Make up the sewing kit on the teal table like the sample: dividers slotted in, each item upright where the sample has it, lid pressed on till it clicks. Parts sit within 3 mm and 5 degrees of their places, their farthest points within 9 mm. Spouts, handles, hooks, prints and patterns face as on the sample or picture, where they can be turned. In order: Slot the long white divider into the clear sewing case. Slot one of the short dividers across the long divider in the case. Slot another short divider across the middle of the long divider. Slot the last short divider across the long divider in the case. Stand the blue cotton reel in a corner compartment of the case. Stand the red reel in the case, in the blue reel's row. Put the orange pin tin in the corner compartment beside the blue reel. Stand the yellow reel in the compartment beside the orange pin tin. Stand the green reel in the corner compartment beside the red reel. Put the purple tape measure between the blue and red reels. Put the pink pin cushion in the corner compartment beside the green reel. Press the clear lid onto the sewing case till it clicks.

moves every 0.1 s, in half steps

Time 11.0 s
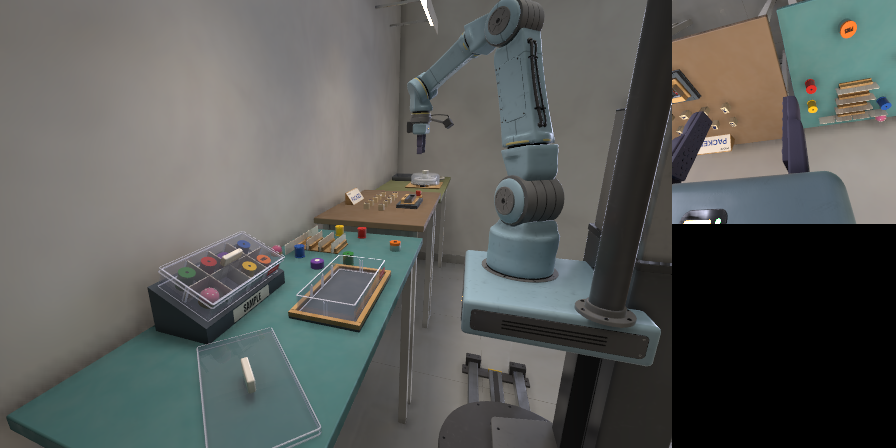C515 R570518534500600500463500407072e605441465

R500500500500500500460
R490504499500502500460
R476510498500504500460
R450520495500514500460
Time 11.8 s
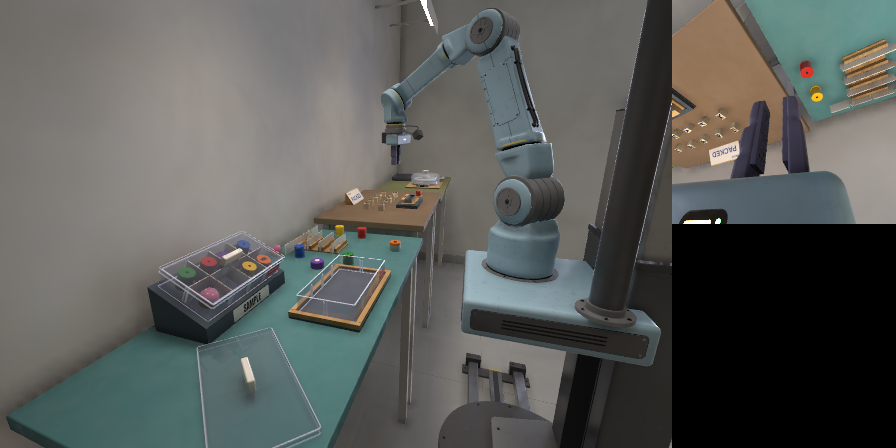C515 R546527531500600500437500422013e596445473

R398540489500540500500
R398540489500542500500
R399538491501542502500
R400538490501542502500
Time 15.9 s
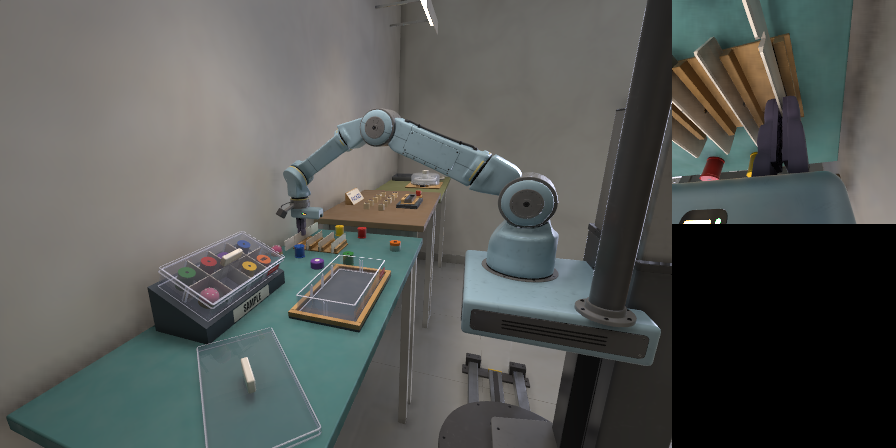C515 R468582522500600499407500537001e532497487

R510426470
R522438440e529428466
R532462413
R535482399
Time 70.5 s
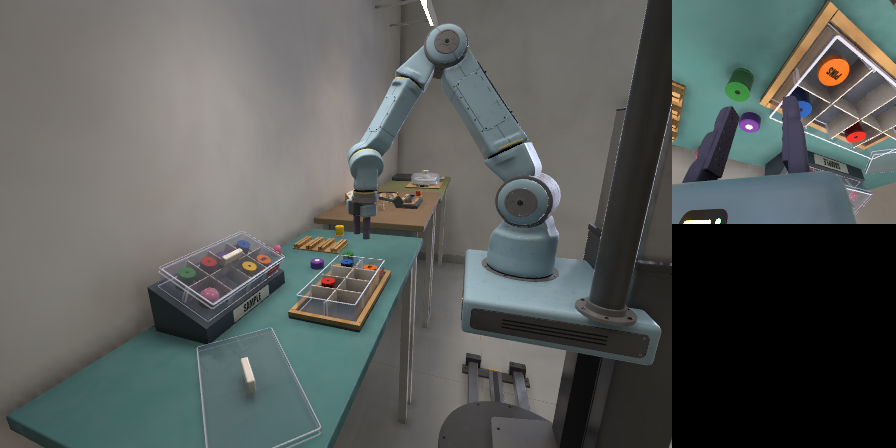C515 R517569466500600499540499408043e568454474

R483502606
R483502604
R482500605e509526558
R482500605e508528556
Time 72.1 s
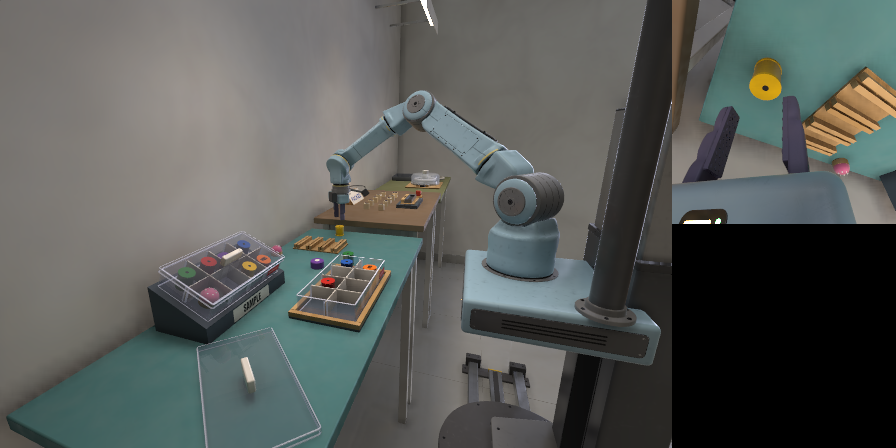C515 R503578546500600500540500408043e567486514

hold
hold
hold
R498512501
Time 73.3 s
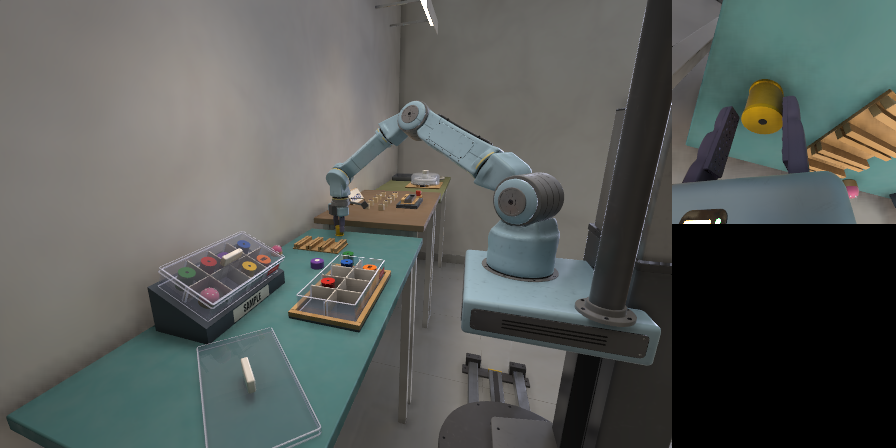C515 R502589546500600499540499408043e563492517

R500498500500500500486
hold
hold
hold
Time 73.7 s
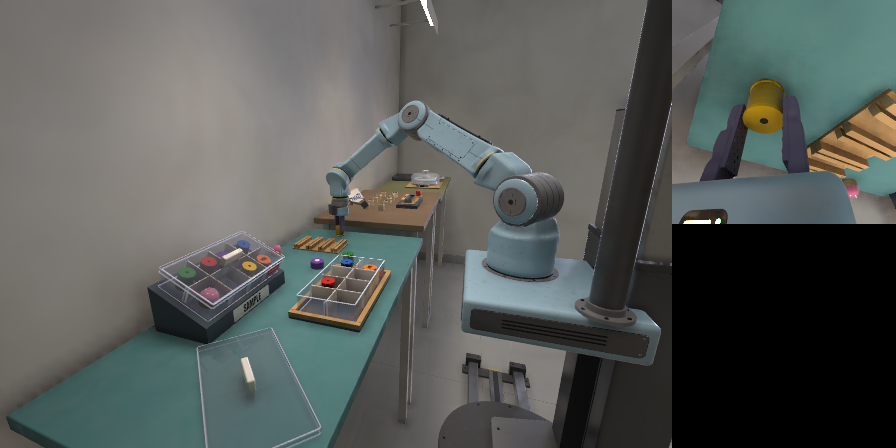C515 R502588546500600500540499408032e563492516

R500500500500500500495
hold
R500498500
R500484500
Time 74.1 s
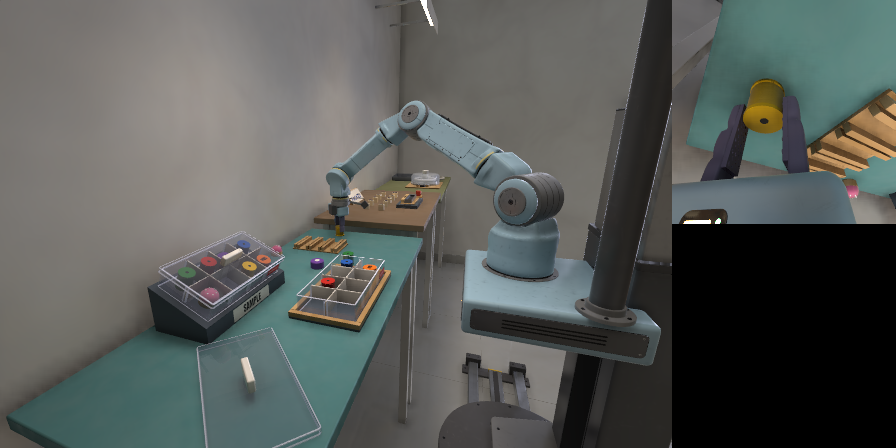C515 R502588546500600499540499408032e563492516

R499462498
R501436483
R505422462
R507434430
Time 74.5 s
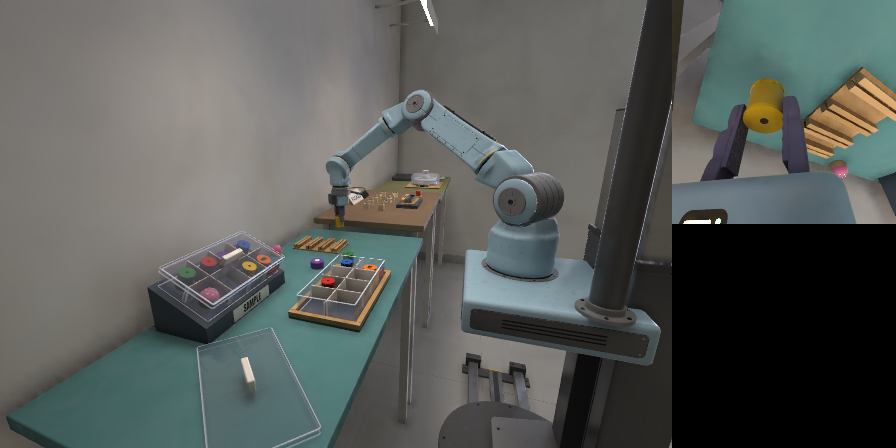C515 R503576542500600500540500408032e566483512

R509458406
R509482392e512446458
R513494390
R511500391
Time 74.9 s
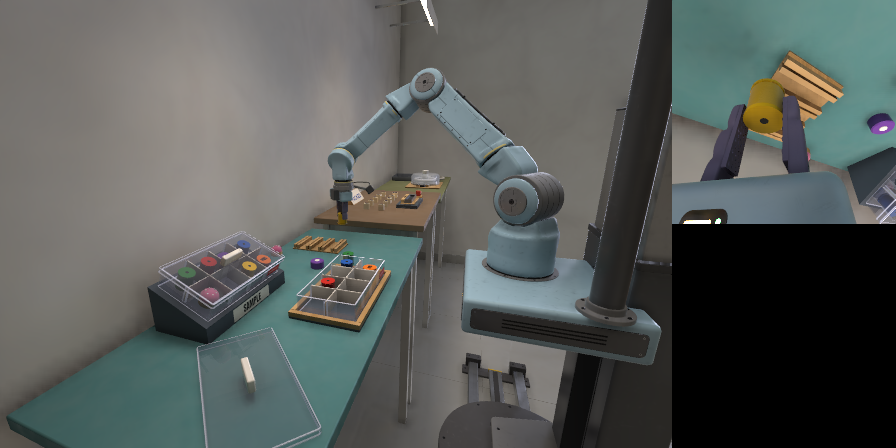C515 R505570520500600500540500408032e569471502

R510500386
R512500388
R511500391
R510500389
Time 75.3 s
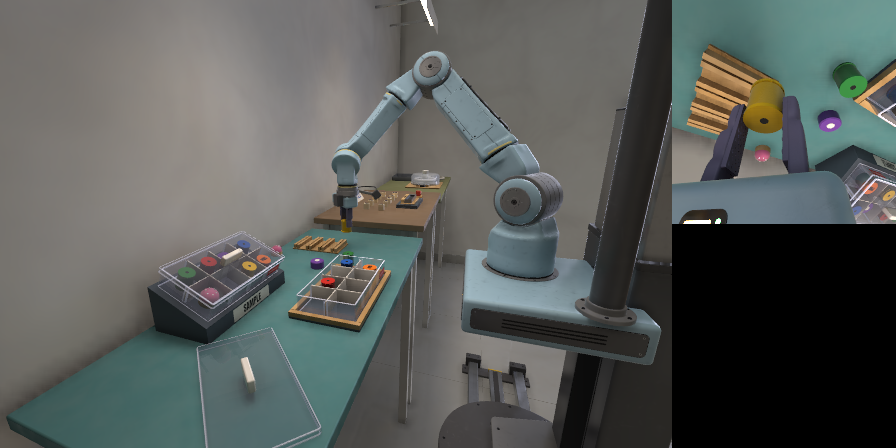C515 R508570496500600500540500408032e567463491

R510500389
R512500388
R512500388
R511500391
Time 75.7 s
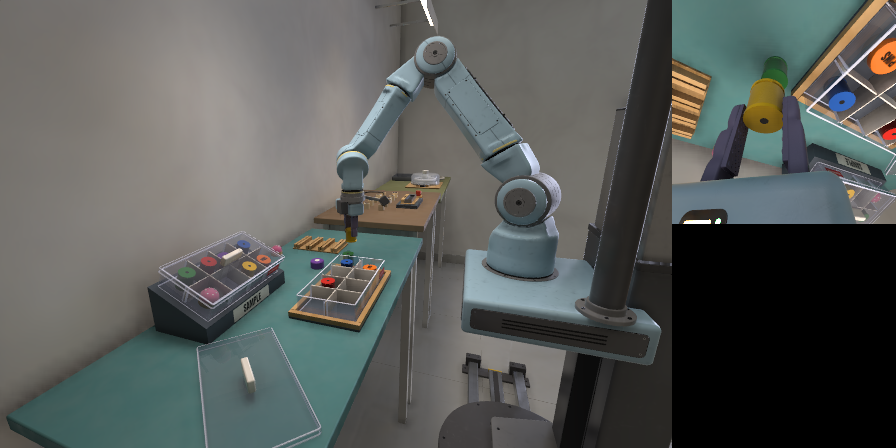C515 R511571471500600500540500408032e564458478

R511500391
R510502389e484490447
R511502391e482492448
R511504391e480494444
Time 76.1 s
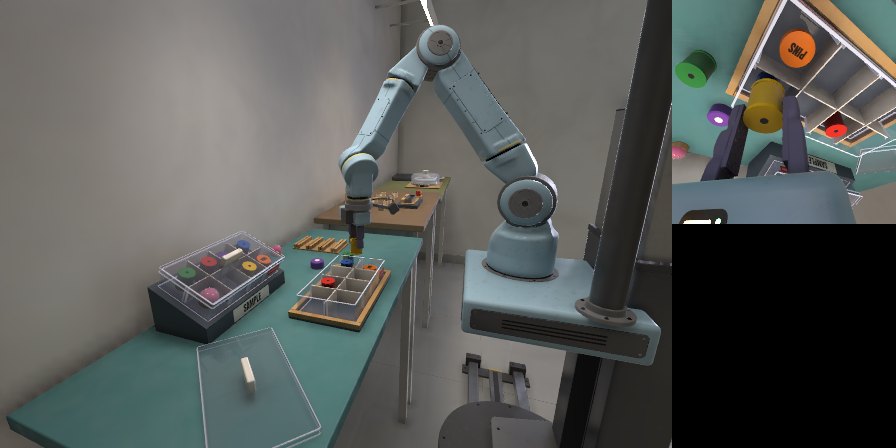C515 R513571447500600500540500408032e560455466

R511508398e476498445
R507514426e477506458
R505518457e480508475
R503514482e487506489
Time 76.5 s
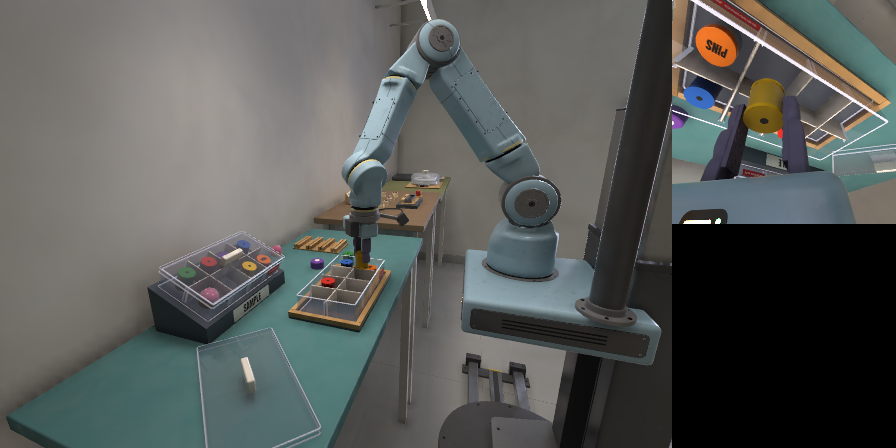C515 R515574431501600500540500408032e555456456

Re496502498
hold
hold
R497514499
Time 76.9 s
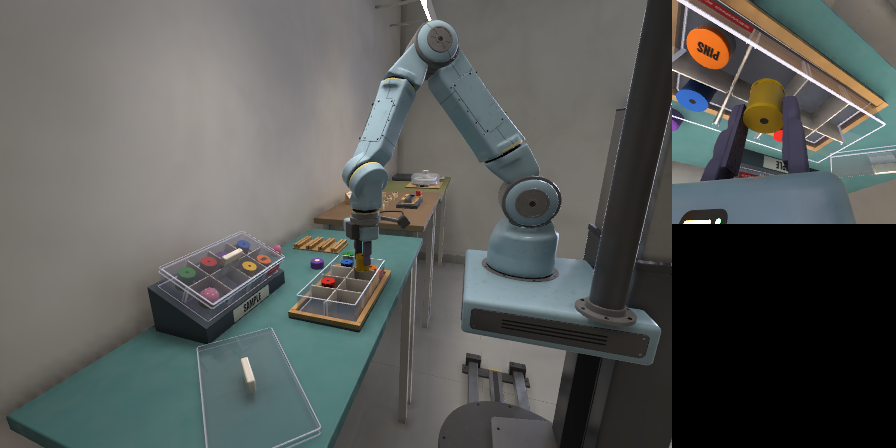C515 R516574430501600500540499408032e555456456

R497530499501500502500
R500544500
R502548499
R500540500
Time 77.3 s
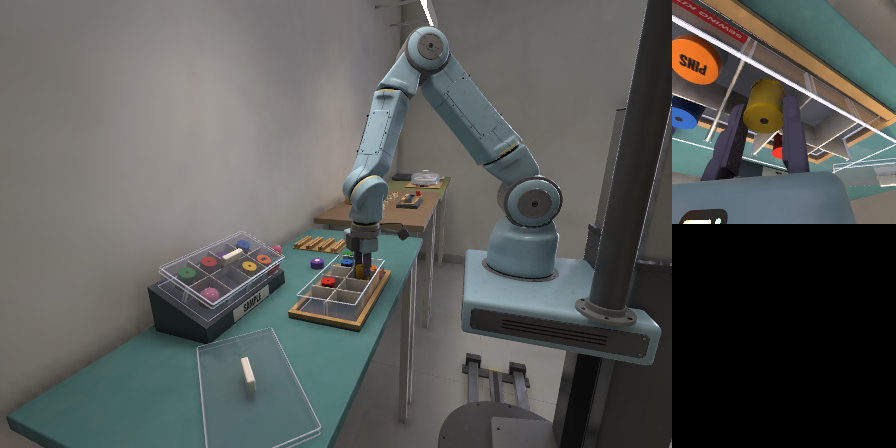C515 R515583430500600500540500408032e548461453

R500524500500500500510
R503510501500500500503
hold
R500500500
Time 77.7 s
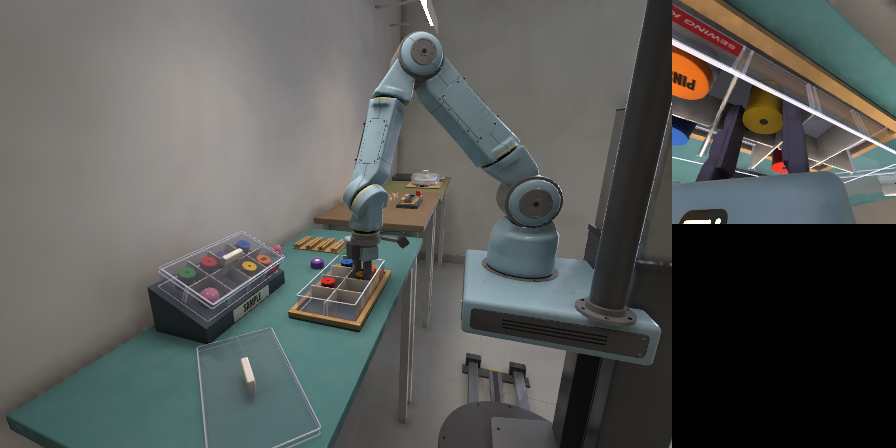C515 R516586430500600500540500408035e546462452

hold
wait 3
R500486500
R500468500
R499442505
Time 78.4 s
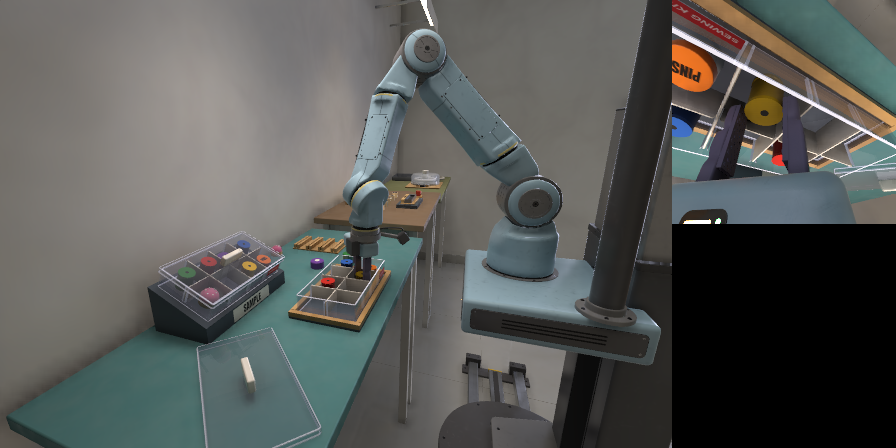C515 R516583430500600500540500408035e548460453

R496426516500500500509
R492436549
R488460580
R485482598
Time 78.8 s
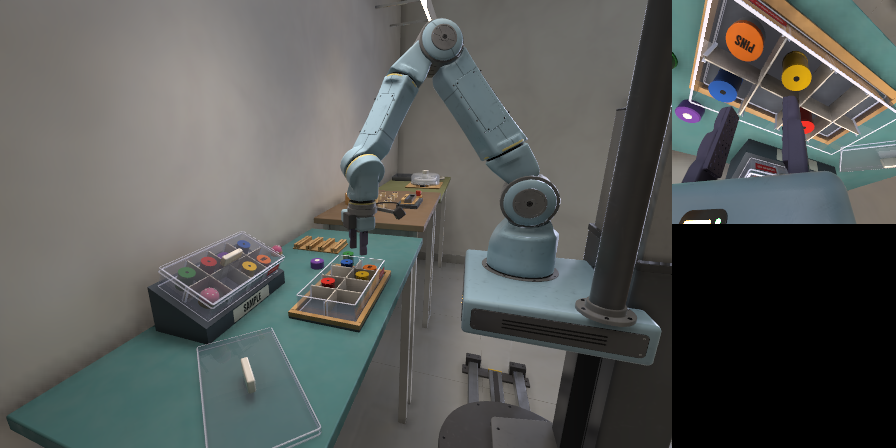C515 R514570440500600500540500408044e559454461

R486496600e517508562
R486502600
R483508599
R486526588
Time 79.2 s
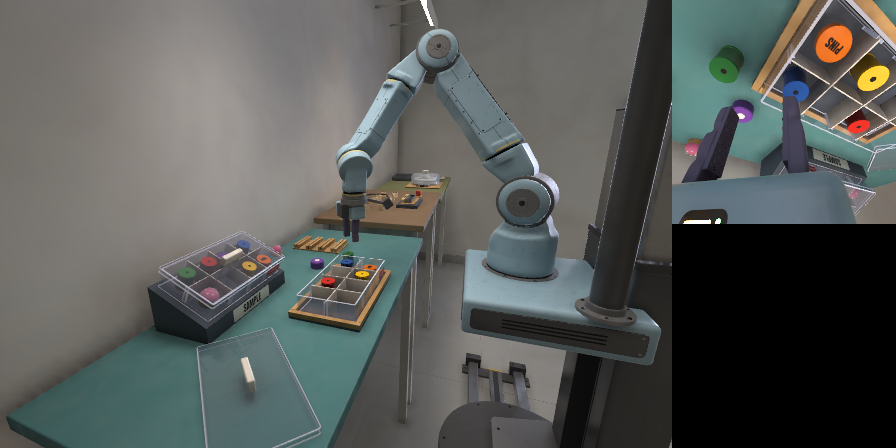C515 R510570462500600500540500408044e562457474

R488542573
R493542542
R499534514
R500520500500500500500
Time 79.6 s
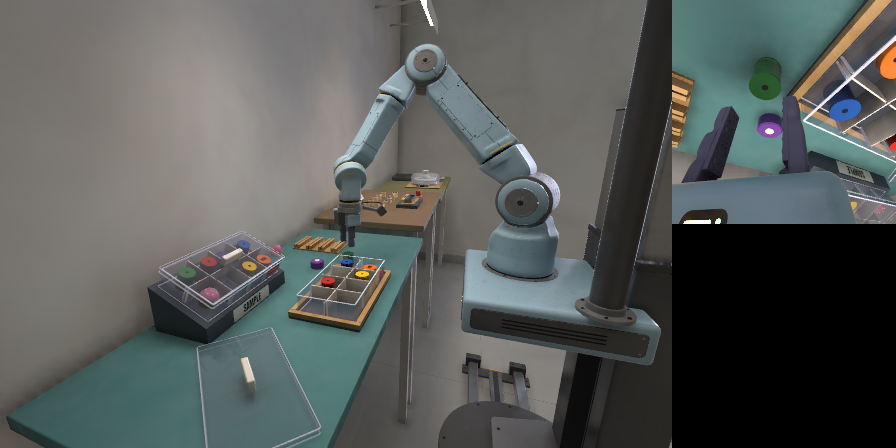C515 R508578472500600500540500408044e558463480

hold
hold
hold
R500512500
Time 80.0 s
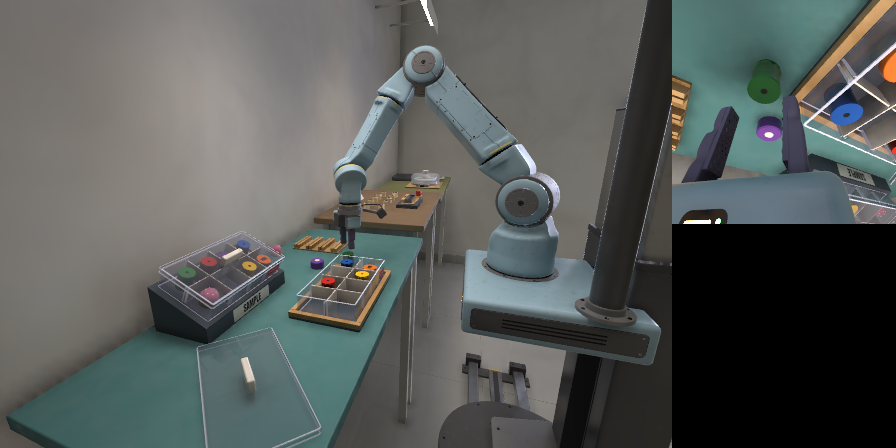C515 R508579472500600500540500408044e557463481

R503524501
R501536502
R500538500
R498532501
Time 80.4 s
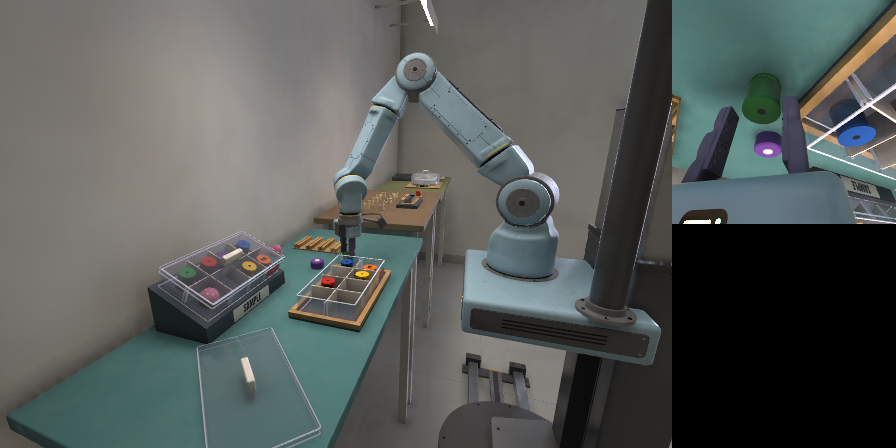C515 R508587472500600500540499408044e553467481

R498520504
R498510504
R499504503
hold
R500500500500500500486
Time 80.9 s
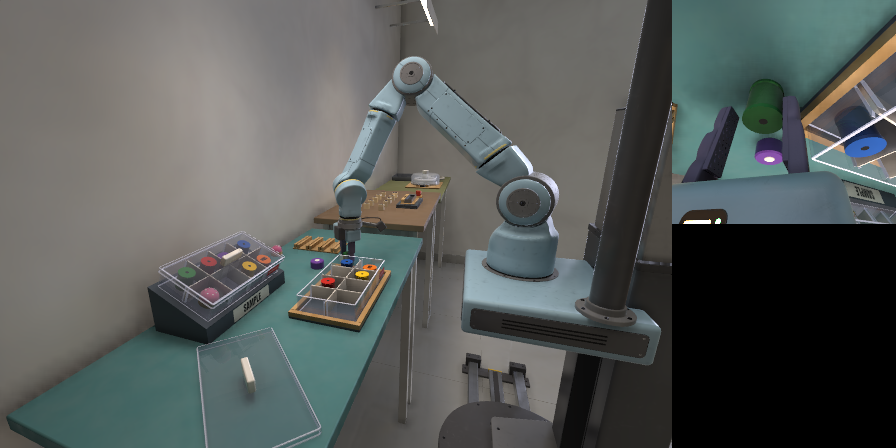C515 R508589473500600500540500408044e551469482

R500500500
hold
hold
R500496500500500500495
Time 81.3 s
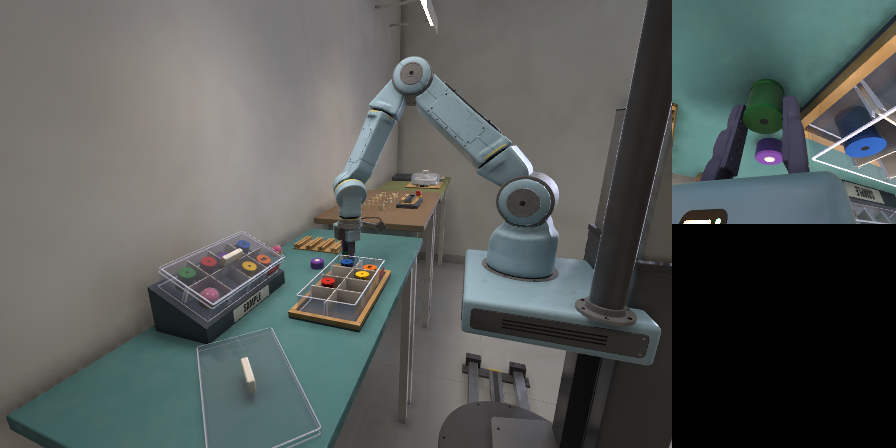C515 R508589473500600500540500408032e551469482

R500482500
R500464496
R496438481
R490420464500498500500
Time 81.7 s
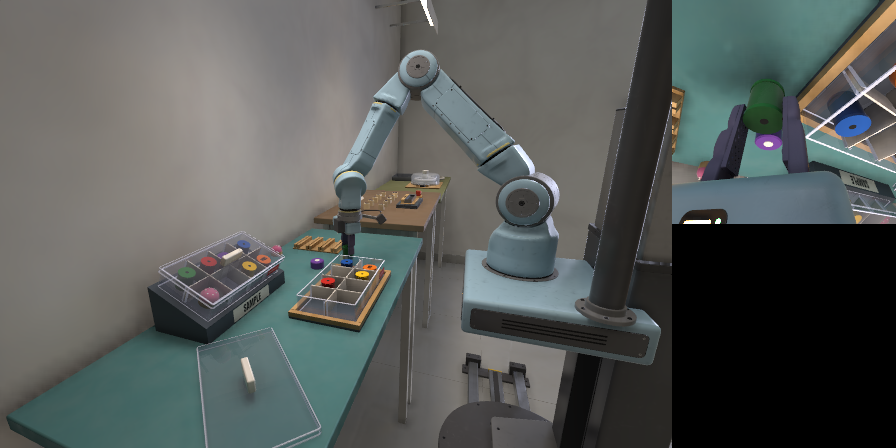C515 R508581471500600500540500408031e556464480

R479434435
R471460410500498500500
R467482396e473498456
R468494393500498500500e466508455
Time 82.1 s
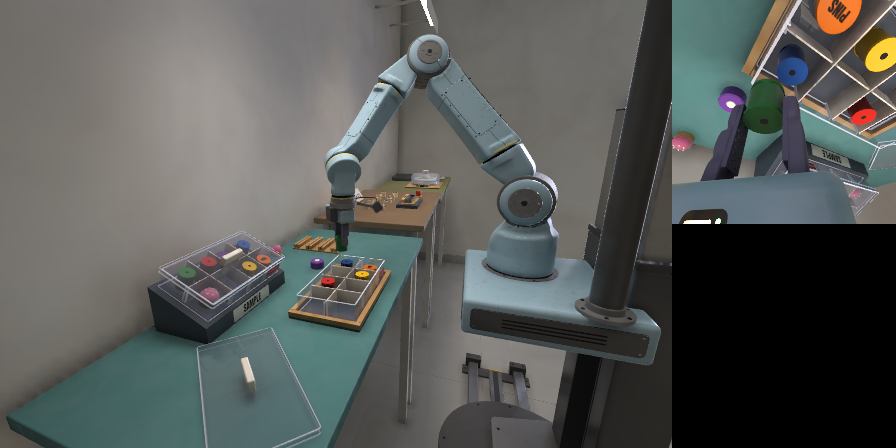C515 R503570453500600500541500409031e556459470

R468500393e460512449
R468500393500498500500
R468500393498496501500
R467504396
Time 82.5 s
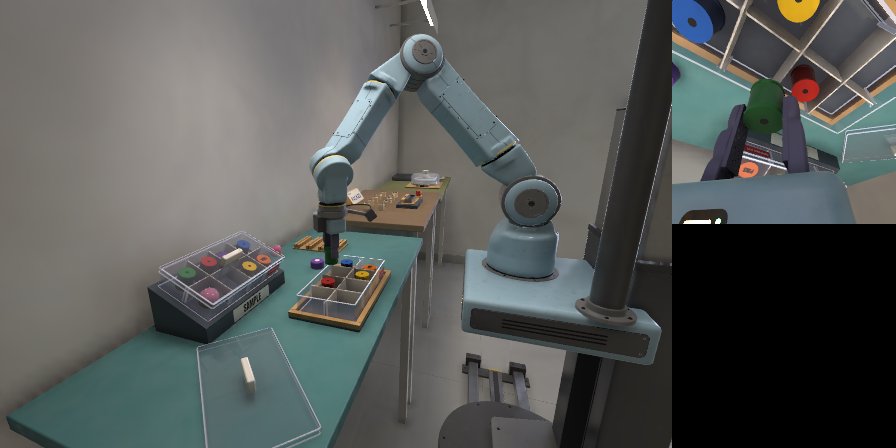C515 R496570430500600500543500410031e547462459

R467504396500498500500
R471508403
R479516431
R487520459
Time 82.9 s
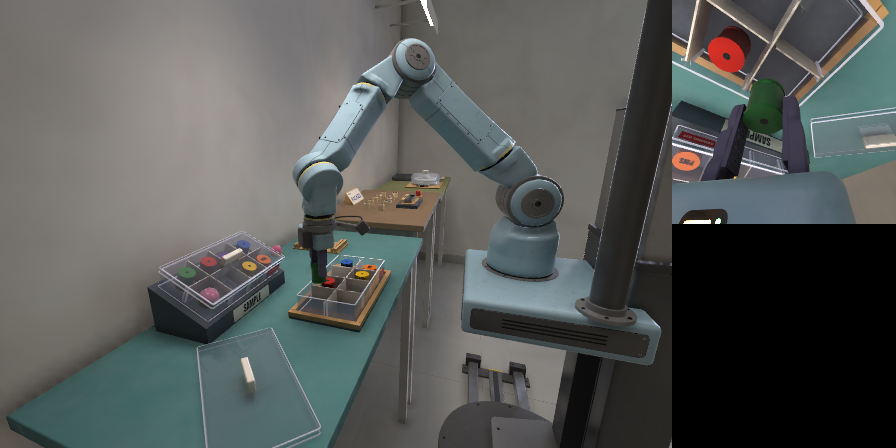C515 R490572410500600500544500410031e539468447

R495512484
R500502496
hold
R500500500
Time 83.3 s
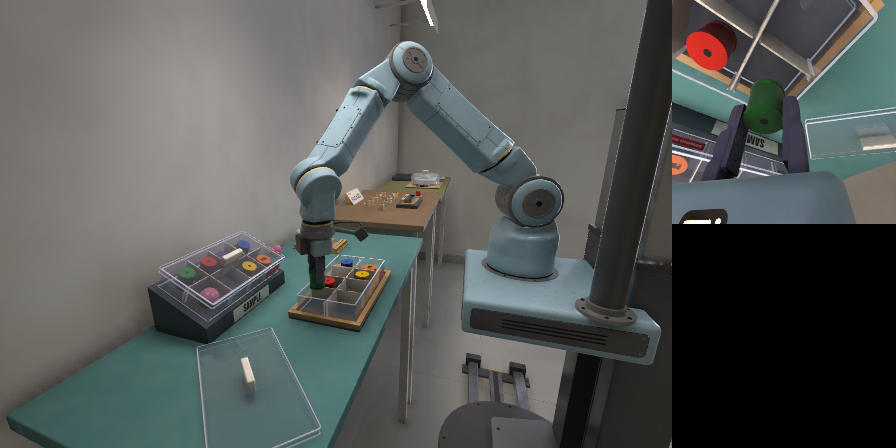C515 R490574408500600500544500410031e538469445

R500502500500498500500
R500514500
R500530500
R499546498
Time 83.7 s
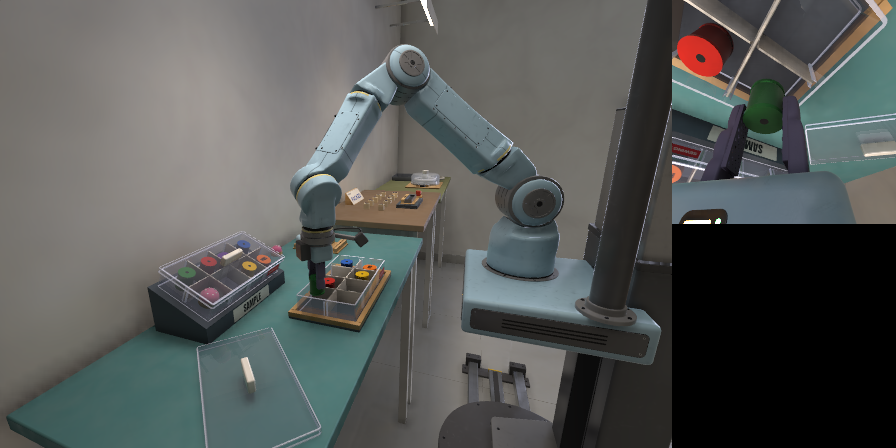C515 R490579407500600500544500410031e536470445

R500554500
R500542500500498500500
R500524500500500500510
R500510500500500500503
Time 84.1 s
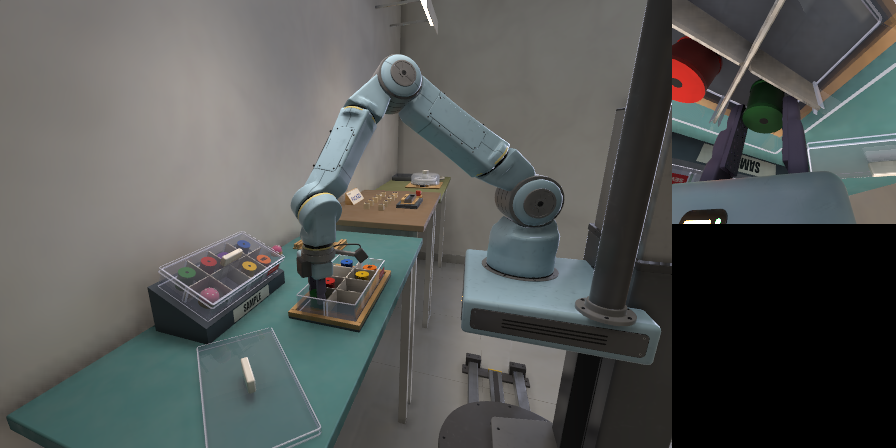C515 R490586407500600500545500410035e532475444

hold
hold
hold
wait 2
R500482500
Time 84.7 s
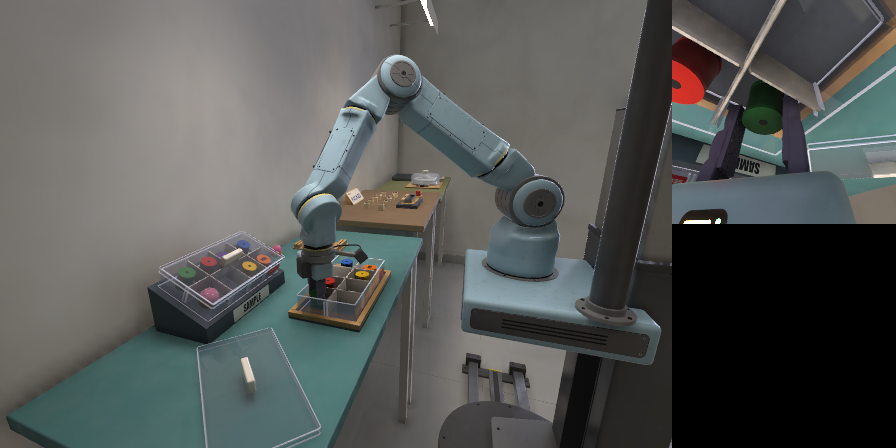C515 R490586407500600500545500411035e532475443

R500462500
R499436510500506500500
R496420528500514500516e541458529
R493436562500526500500
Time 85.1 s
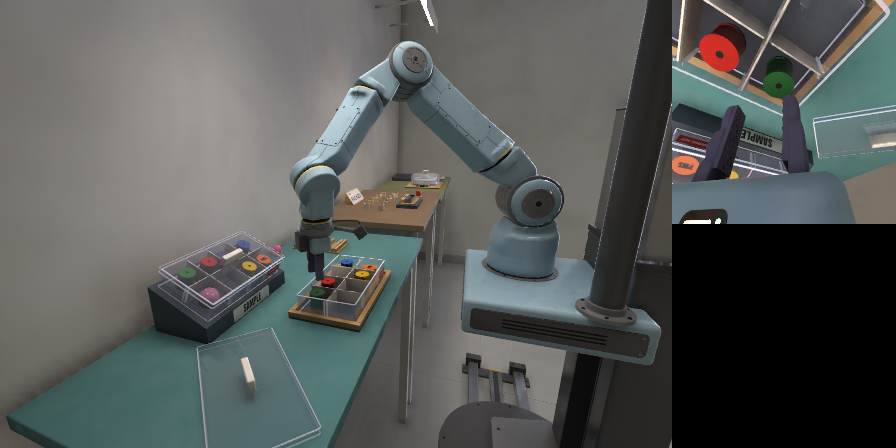C515 R489572412500600500538500408042e538468447

R489466593500536500500
R485488607499542498500
R486496609500542500500
R486502612500542500500
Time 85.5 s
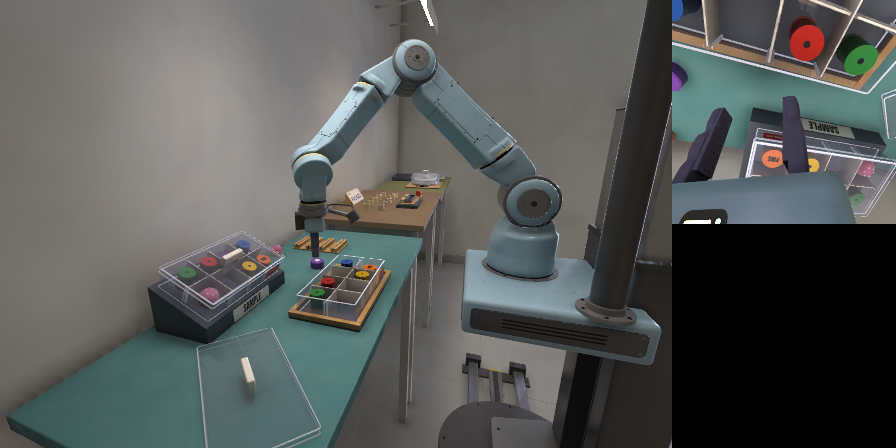C515 R486569435500600500508500400051e543465457

R487502613500544500500
R487502610500542500500
R485508607500542500500
R487528599500540500500
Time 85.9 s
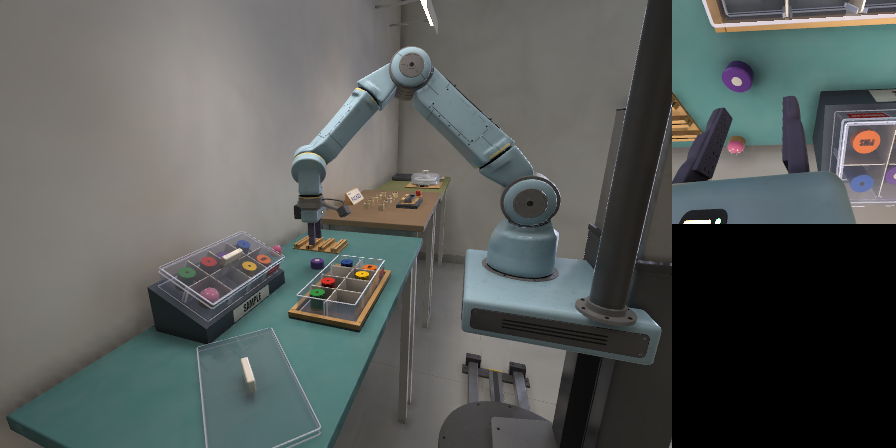C515 R482571458500600499476499403051e545467466

R490548581500536500500
R494550548500522500500e480532529
R496540516500508500500e483524515
R501522502e490512503
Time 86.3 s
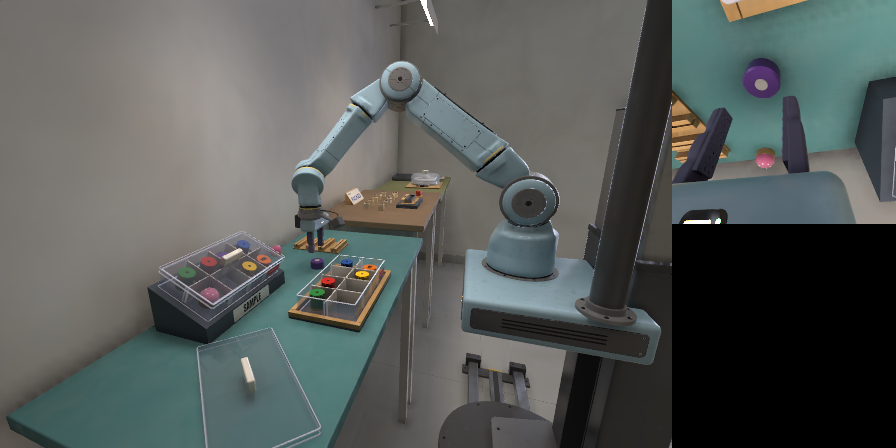C515 R481580467500600499463499407051e541473472

R501508497e497504499
hold
R500500500
R500502500
R500512500
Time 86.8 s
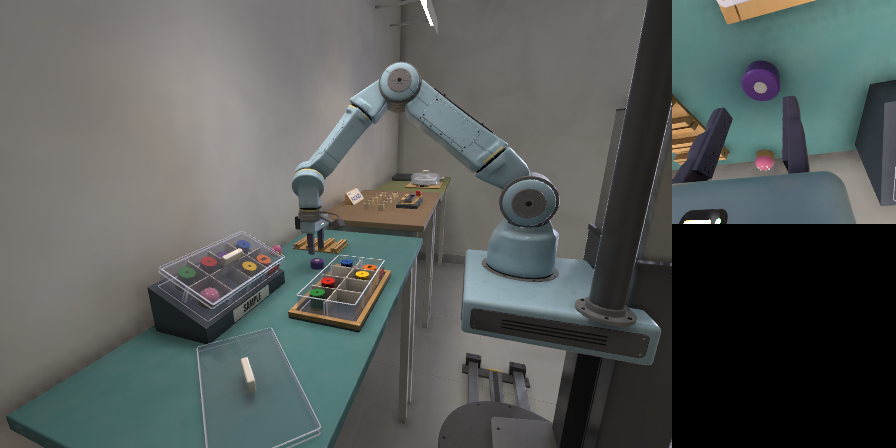C515 R481581467500600499463499407051e541473472

R501524502503500501500
R503534501
R503538501
R502532503
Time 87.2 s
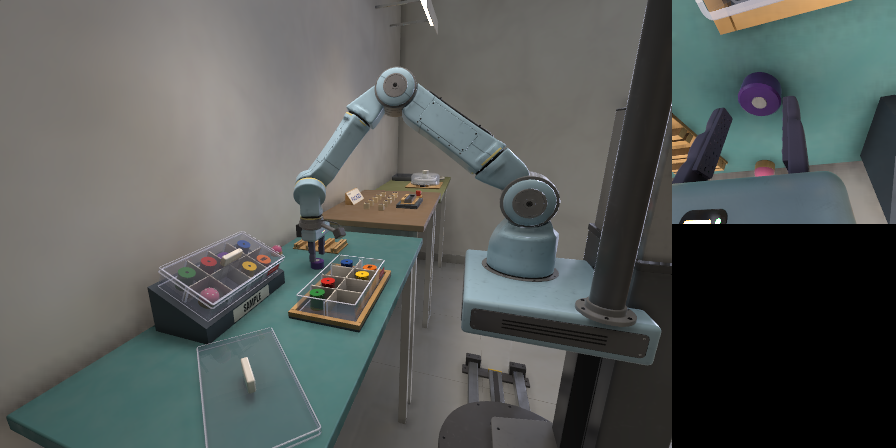C515 R482587467500600500463500407051e538477472

R501522506500500500486
hold
hold
R500500500
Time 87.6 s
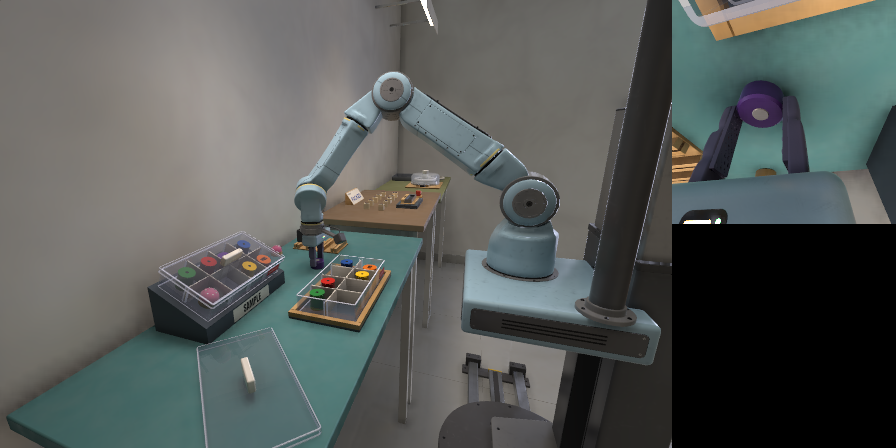C515 R482590468500600500463500407039e537478473

R500500500500500500495
hold
R500498500
R500488500
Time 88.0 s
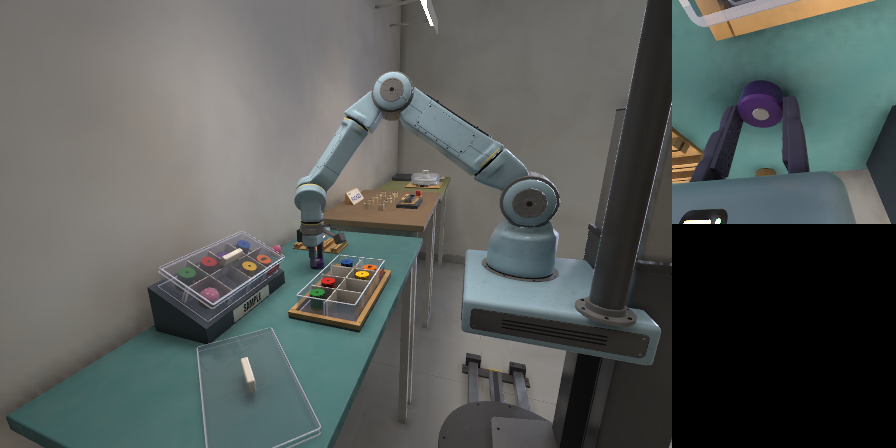C515 R482590468500600500463500407039e537478473

R501472497500504500500
R504448491500516500500
R509430480500530500500
R516432457500544500500
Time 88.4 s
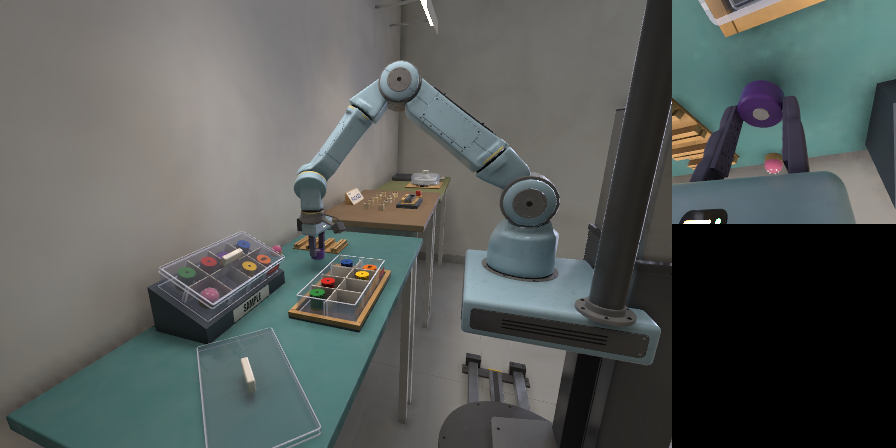C515 R483580466500600500452500412039e541471469

R525448433499554498500
R530470419499556498500
R533488415500556500500
R533504415500554500500e507480442
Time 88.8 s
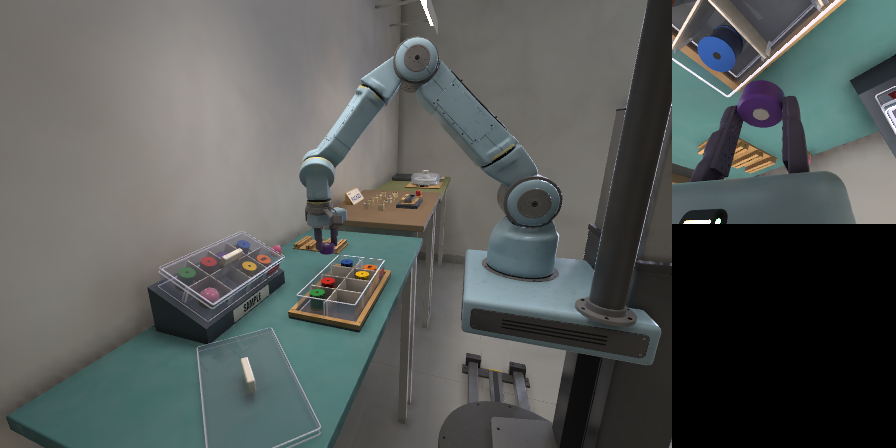C515 R489572450500600500421500439039e546463455

R530510421500548500500
R520514448500530500500
R510516470500514500500
R504512488
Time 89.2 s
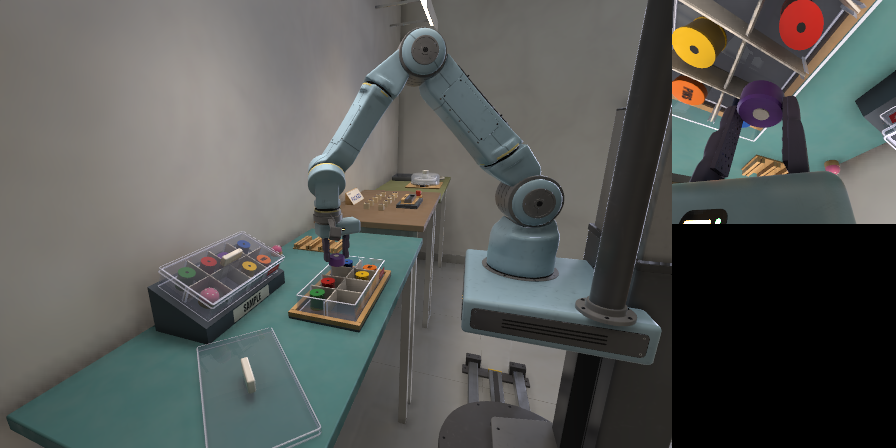C515 R494575438500600500408500460039e546462447

hold
hold
hold
hold
R499516503498500501500
